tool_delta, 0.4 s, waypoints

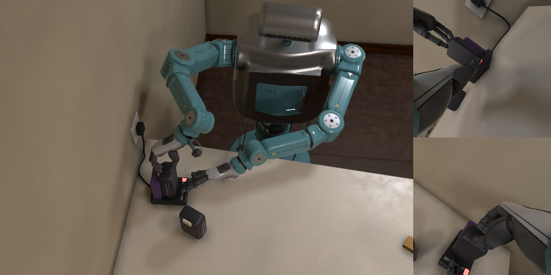R -173 1204 775, -6 98 -20, -100 -4 7, 18, tips 15 30 124, 21 63 125, 4 63 126. L -44 1382 791, -35 88 -31, 87 43 24, 25, tips 56 -104 75, 32 -136 104, 5 -151 105. Camera 2321, -3 80 60, 100 3 0

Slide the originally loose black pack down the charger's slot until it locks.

R502498492501497501507t501495501i500504500m500505500 L499508490494499502485t500500500i500518512m500498498
